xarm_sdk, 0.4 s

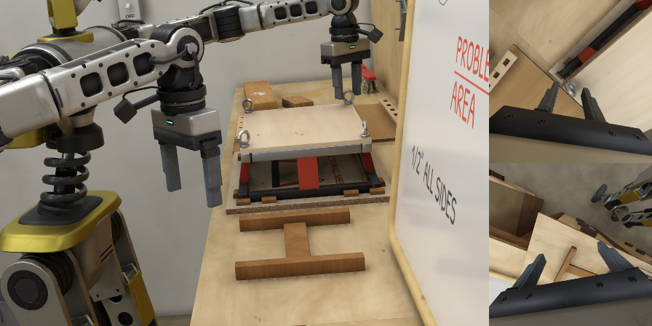R 360 -301 163, 0 0 -100, -77 64 0, 99. L 514 423 149, 0 0 -100, -69 -72 0, 43. Base. Camera 694 -1250 492, -25 93 -28, 97 23 -10
right.set_servo_cartesian([360.0, -300.6, 163.3, -180.0, -0.2, -130.0])
right.set_gripper_position(764)
left.set_servo_cartesian([513.9, 423.2, 148.5, 180.0, 0.2, -43.7])
left.set_gripper_position(333)
base.move(0.0, 0.0, 0.0)

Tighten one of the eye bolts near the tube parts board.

right.set_servo_cartesian([359.9, -300.8, 163.0, -180.0, -0.3, -130.0])
left.set_servo_cartesian([514.3, 422.5, 138.7, 180.2, 0.1, -33.7])
